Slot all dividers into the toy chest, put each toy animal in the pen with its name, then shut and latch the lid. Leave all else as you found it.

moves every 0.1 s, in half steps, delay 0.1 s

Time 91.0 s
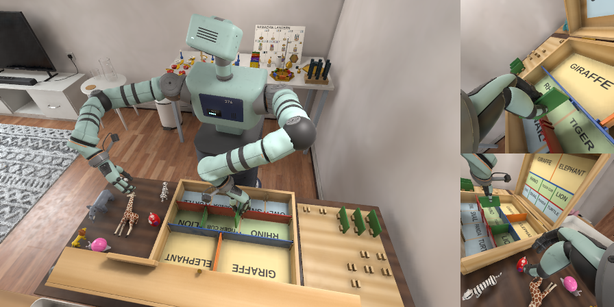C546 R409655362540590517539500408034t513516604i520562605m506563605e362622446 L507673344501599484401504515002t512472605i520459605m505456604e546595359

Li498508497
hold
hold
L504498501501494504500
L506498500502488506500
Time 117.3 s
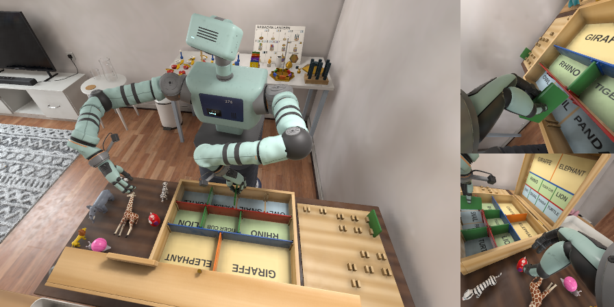C546 R409655362540590517539500408034t513516604i520562605m506563605e362622446 L504672366505600505401504515002t513469604i520455606m505455605e545603358

hold
L504498501
hold
hold
hold
L502504501496498495500
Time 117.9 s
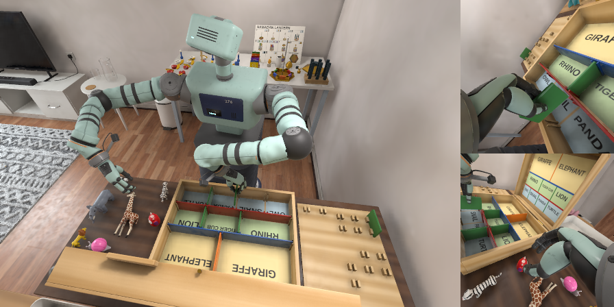C546 R409655362540590517539500408034t513516604i520562605m506563605e362622446 L504672366504600505401504515002t513469604i520455606m505455605e545603358

L502510501495498489500
L502516501
L502518501499500498500
L504512505
L504506507
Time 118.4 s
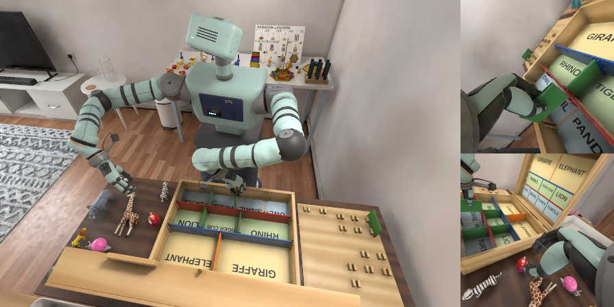C546 R409655362540590517539500408034t513516604i520562605m506563605e362622446 L504676366510599503401509514002t513469604i520455606m505455605e542605358

L504504507
L502504506
L501504502
L502504499
L502506501496500499500
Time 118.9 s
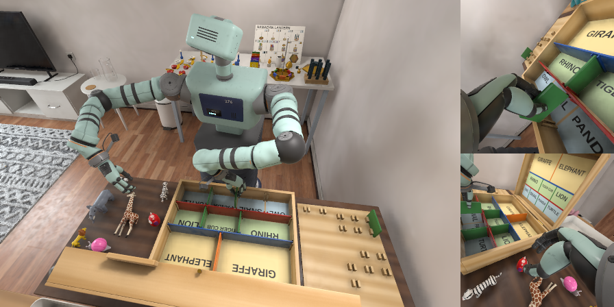C546 R409655362540590517539500408034t513516604i520562605m506563605e362622446 L504678366510599503401509514002t513469604i520455606m505454605e541607358

L503506503494500500500
L504508505494500502500
L503514503494500502500
L503526503496500501500
L502536501
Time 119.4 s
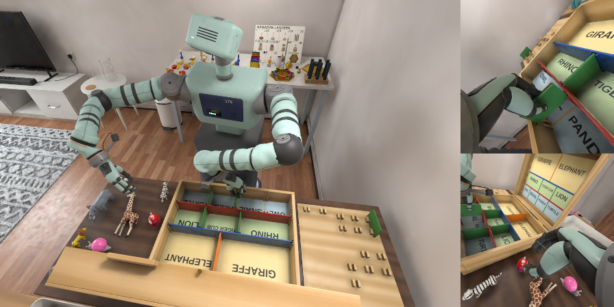C546 R409655362540590517539500408034t513516604i520562605m506563605e362622446 L504682367509600498401510513002t513469604i520455606m505454605e540609358

L502540501
L502538501i498507497m500504498
L502530501
L502520501
L502510501
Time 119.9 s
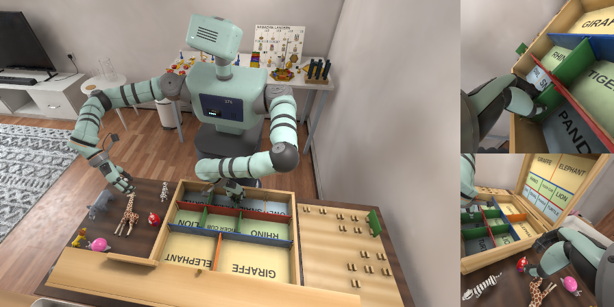C546 R409655362540590517539500408034t513516604i520562605m506563605e362622446 L504692367510600498401510513002t513469604i520455606m505454605e539617358

hold
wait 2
Lt501494498i499503499m500502499
Lt501500500i500500501m500500501
Lt500501500i500499500m500499500
Lt500502500i500499500m500498500
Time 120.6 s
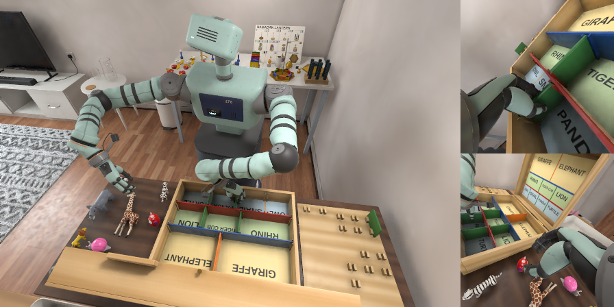C546 R409655362540590517539500408034t513516604i520562605m506563605e362622446 L504693367509600497401510513003t513469605i520454606m505454606e539618358

Lt500502500i500498499m500498499
Lt500502500i500494500m500497500
Lt500505500i501490499m500494500
Lt500504500i500492498m500495500
Lt500501500i500494498
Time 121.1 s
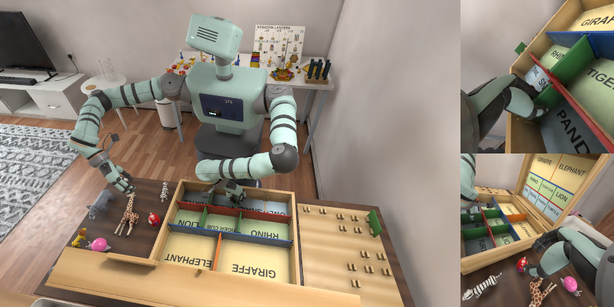C546 R409655362540590517539500408034t513516604i520562605m506563605e362622446 L504693367509600497401510513008t513473605i519454607m505451605e539618358

Li500498500
L502486501
L502464501
L502442501t500505500i500495500m500495500
L505430503t500506500i500493500m500494500
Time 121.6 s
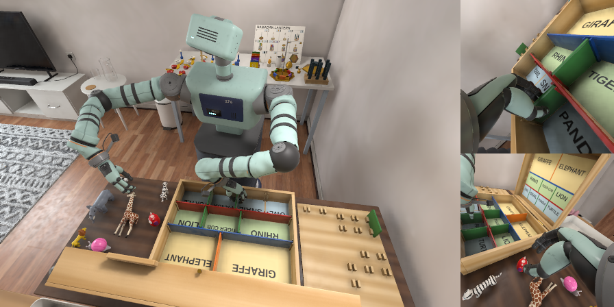C546 R409655362540590517539500408034t513516604i520562605m506563605e362622446 L504691367509600497401510513015t513475605i520447606m505447605e539615357

L529436498
L566452490
L593470484m500499500
L607486482501500502500
L611496481
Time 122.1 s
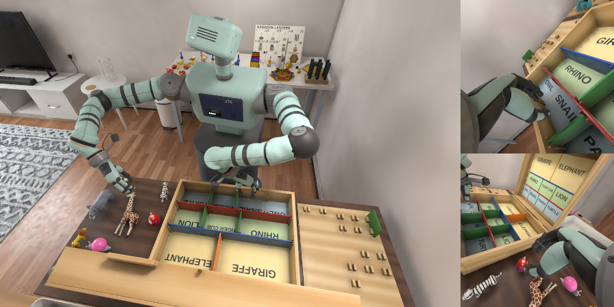C546 R409655362540590517539499408034t513516604i520562605m506563605e362622446 L514676365509600497401509514027t513480605i520440606m505441605e553602358

L611500481
L610498483502500499500
L612498483
L613498480500500500500e602492558
L611498481e595498564
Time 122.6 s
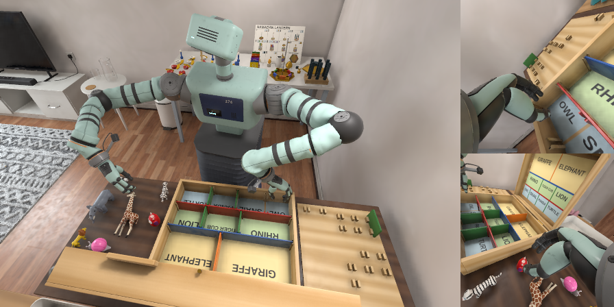C546 R409655362540590517539499408034t513516604i520562605m506563605e362622446 L547675359507600498401507514028t513480605i520440606m505441605e582596368

L612500483e582494568
L611498481500500500500
L611498481
L611498481
L613498482
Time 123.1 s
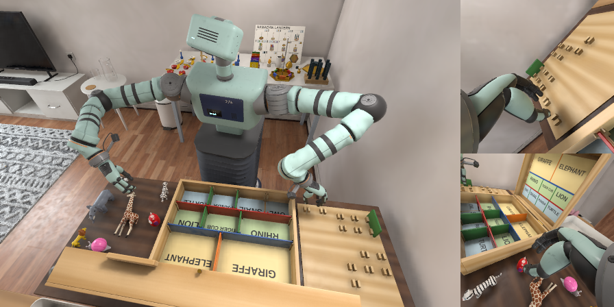C546 R410655362540590517539500408034t513516604i520562605m506563605e362622446 L574676354505600499401505513028t513480605i520440606m505441605e606595389

L613498482500500500500
L613498480
L611496481
L611496481498500501500
L611496481
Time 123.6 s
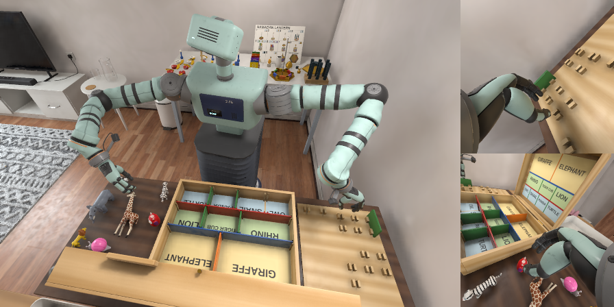C546 R410655362540590517539500408034t513516604i520562605m506563605e362622446 L607676348504600500401504513028t513480605i520440606m505441605e616596407

L608502484
L598510485499502498500
L571520488
L538530495
L515526500
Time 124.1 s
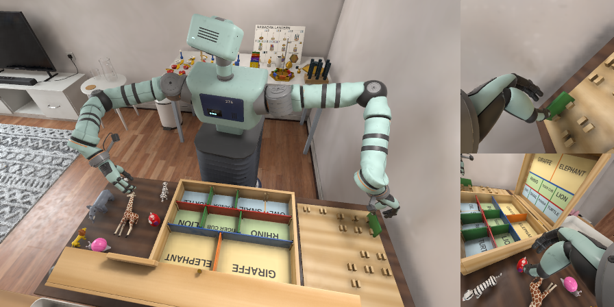C546 R410655362540590517539500408034t513516604i520562605m506563605e362622446 L633679343503600500401503514028t513480605i520440606m505441605e618597411

L504512501
hold
hold
hold
hold
L498496501
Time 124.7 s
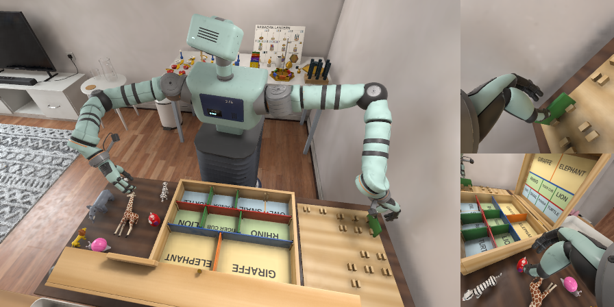C546 R410655362540590517539500408034t513516604i520562605m506563605e362622446 L636683343504600499401504514028t513480605i520440606m505441605e617597409

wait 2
L499496502
hold
L499496502
L499508502t500494500i500507500m500505500
L499528502501500502500
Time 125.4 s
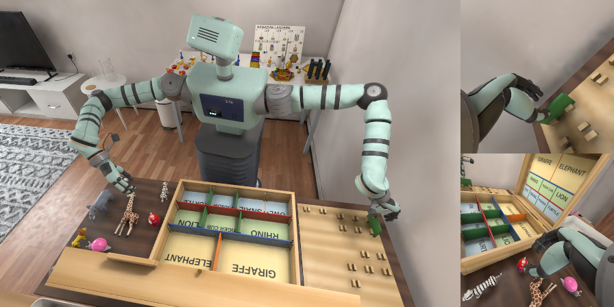C546 R410655362540590517539500408034t513516604i520562605m506563605e362622446 L635683343504600499401504514027t513480605i520440606m505441605e617597408

L501538502m500505500
L501540502t500496499i500503499m500502499
L501528502t500499500i500501500m500502500
L499510504498498501500m500501500
hold
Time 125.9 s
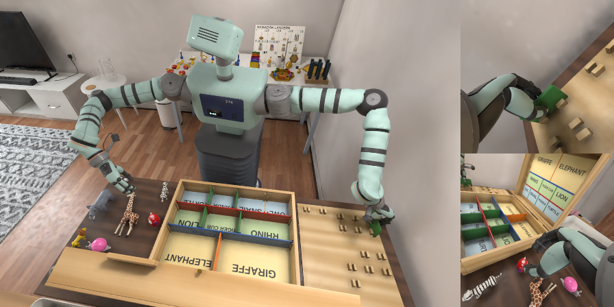C546 R410655362540590517539500408034t513516604i520562605m506563605e362622446 L635693343503600500401503514015t513474604i520447606m505447605e615599402

hold
L501496502t500494500i500507500m500505500
hold
Lt500494500i500508499m500505500
Lt500494500i500507499m500505500
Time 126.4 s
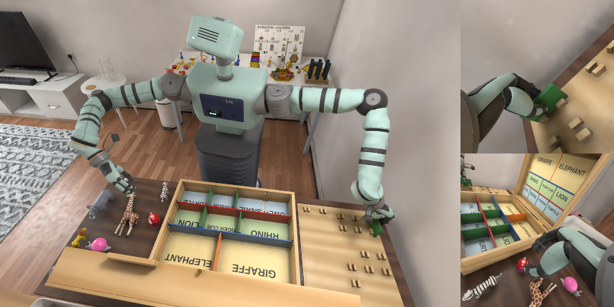C546 R410655362540590517539500408034t513516604i520562605m506563605e362622446 L635693343503600499401503513007t513471605i520452606m505450605e615599402

Lt500499499i500502499m500505500
Lm500505500
Lt500493498i499504499m500501499
Lt501487497i499506499m500502498
Lt501483495i498508498m500504497
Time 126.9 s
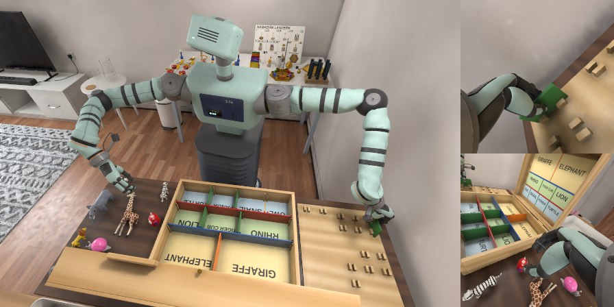C546 R410655362540590517539500408034t513516604i520562605m506563605e362622446 L635693343503600499401503513003t513470605i520455606m505455606e615599402

Lt501485495i498508497
Lm499506497
hold
hold
L499476502
L499454502
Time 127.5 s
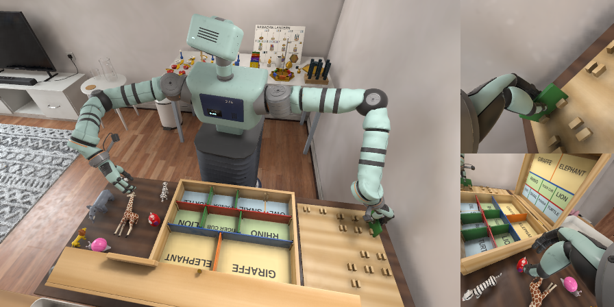C546 R410655362540590517539500408034t513516604i520562605m506563605e362622446 L635693343503600499401503513001t513468605i521455606m505454606e615599402

L501434502
L497420503
L476414505
L455420509502500499500
L427448514
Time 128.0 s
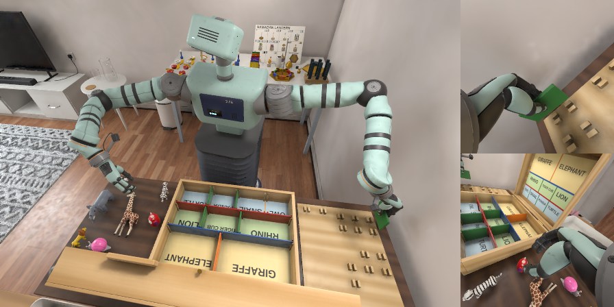C546 R410655362540590517539500408034t513516604i520562605m506563605e362622446 L633675343503600499401503513001t513468605i521455606m505454606e618596413

L401478518502502501500
L391494519
L389498519502500499500
L391498520504500499500
L390498521
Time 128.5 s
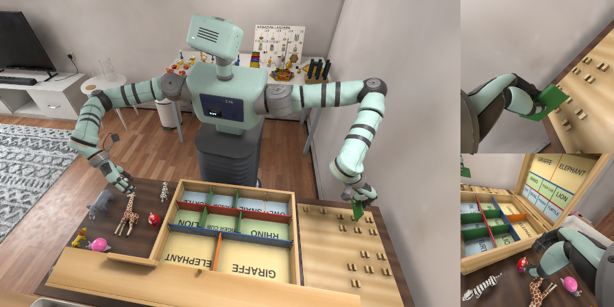C546 R410655362540590517539500408034t513516604i520562605m506563605e362622446 L608668348503600500401503514001t513468605i521455606m505454606e617595411

L390500521502500501500
L390500521502500501500
L390498521e454500419
L390498521504500501500e442496414
L390498521
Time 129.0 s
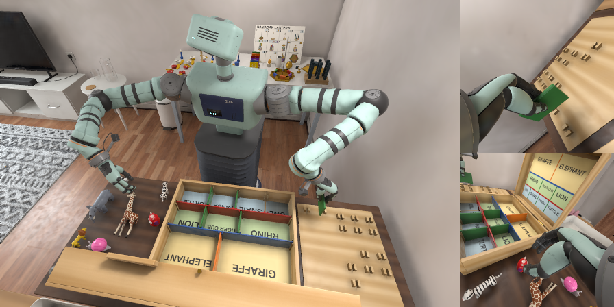C546 R410655362540590517539500408034t513516604i520562605m506563605e362622446 L578668353504600502401503515001t513468605i521455606m505454606e610596394

L390498521
L391498520502500501500
L394498522t503486496i497508497
L400498520502502501500e405502438
L412502519
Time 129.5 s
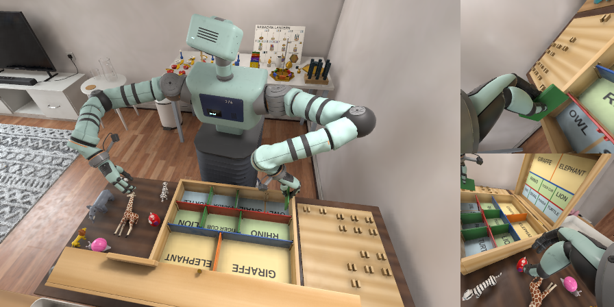C546 R409655362540590517539500408034t513516604i520562605m506563605e362622446 L548668358504600503401503515001t513468605i521455606m505454606e589597372

L441514513
L469524509500498500500
L489516505
hold
L502498501501500502500
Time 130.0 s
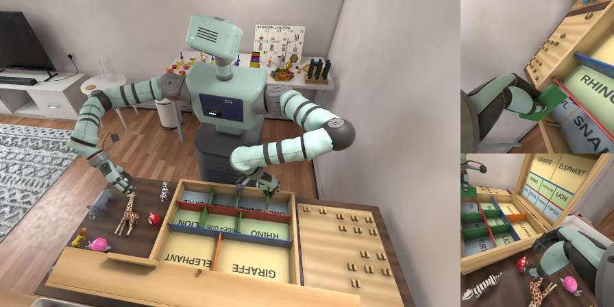C546 R409655362540590517539500408034t513516604i520562605m506563605e362622446 L534672361505600504401504515001t513468606i520455606m505454606e575600364

hold
L501500502
L500508500498494501500
L502514499498490501500
L502518499
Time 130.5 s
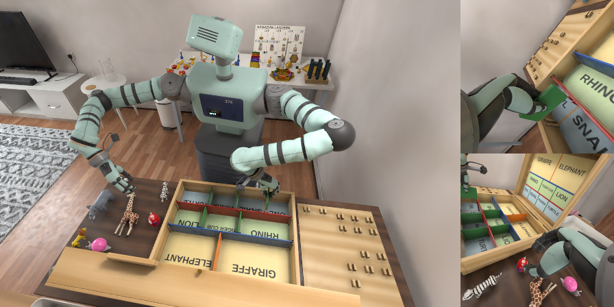C546 R409655362540590517539500408034t513516604i520562605m506563605e362622446 L534673361504600504401503513001t513468606i520455606m505454606e575601363

L502518501
L502510506
L502502508
L502502508
L502504506
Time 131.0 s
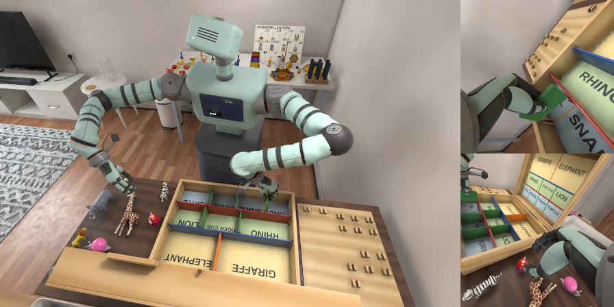C546 R409655362540590517539500408034t513516604i520562605m506563605e362622446 L534677361504600504401503511001t513468606i520455606m505454606e574604363

L501504502
L502506499
L502506501496500501500t502486495
L501506504492500502500
L502508506492500502500
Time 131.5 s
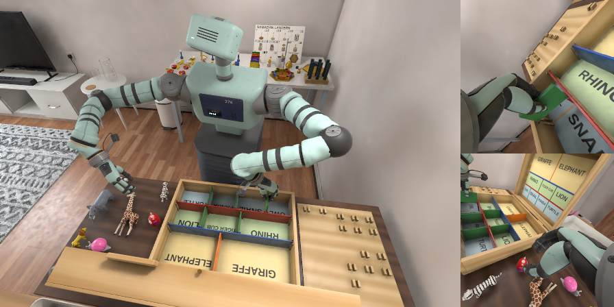C546 R409655362540590517539500408034t513516604i520562605m506563605e362622446 L534679361504600503401503511001t513468606i520455606m505454606e574606362

L501514504494500502500
L501528502
L502538501
L502538501
L502536501
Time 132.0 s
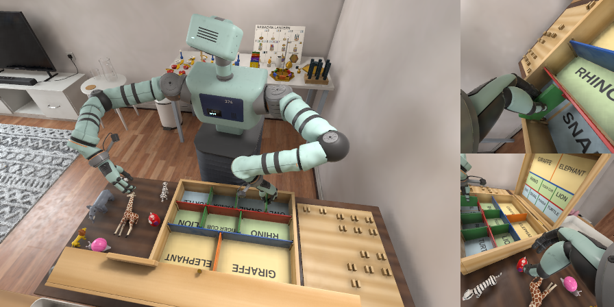C546 R409655362540590517539500408034t513516604i520562605m506563605e362622446 L534686362502600499401503510001t513468605i520455606m505454606e574611362

L502528501
L501520504
L501510504
hold
hold
